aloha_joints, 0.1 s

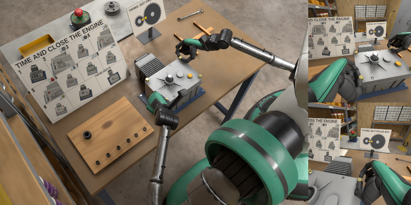R joints 16 30 -27 102 34 -53 49, 516 -95 1007, 6 57 -82, 99 -12 -1, 3, tips 17 35 106, 18 62 109, 7 44 65, -10 40 58, -22 40 53. L joints 2 50 -35 127 20 -47 76, 391 91 1006, 8 -57 -82, -99 -13 0, 1, tips 17 -36 105, 18 -60 109, 7 -43 64, -9 -41 57, -21 -41 52. Torso joints 437. Base. Camera 5 471 1926, 39 -32 -87, -63 -78 0
[0.028, 0.873, -0.606, 2.215, 0.354, -0.825, 1.318, 0.01, 0.017, -0.036, 0.105, 0.018, -0.060, 0.109, 0.007, -0.043, 0.064, -0.009, -0.041, 0.057, -0.021, -0.041, 0.052, 0.280, 0.521, -0.475, 1.781, 0.600, -0.925, 0.860, 0.03, 0.017, 0.035, 0.106, 0.018, 0.062, 0.109, 0.007, 0.044, 0.065, -0.010, 0.040, 0.058, -0.022, 0.040, 0.053, 0.437, 0.000, 0.000, 0.000]

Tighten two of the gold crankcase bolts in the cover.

[0.264, 1.008, -0.776, 2.097, 0.862, -0.644, 0.879, 0.00, 0.020, -0.051, 0.097, 0.022, -0.040, 0.095, 0.007, -0.044, 0.063, -0.010, -0.042, 0.057, -0.021, -0.041, 0.052, 0.172, 0.371, -0.436, 1.877, 0.156, -1.043, 1.201, 0.00, 0.019, 0.052, 0.095, 0.022, 0.043, 0.096, 0.007, 0.044, 0.063, -0.010, 0.041, 0.057, -0.021, 0.041, 0.051, 0.437, 0.000, 0.000, 0.000]
